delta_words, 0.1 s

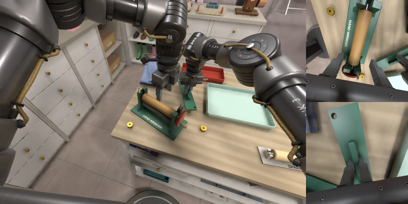R 193 530 529, 0 100 0, 100 0 5, 13. L 47 394 384, 0 100 0, 63 0 78, 62. Base. Camera 590, 0 76 65, 100 0 0

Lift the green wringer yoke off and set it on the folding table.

R down 1 near 1 tipaway 0 close 12 L down 11
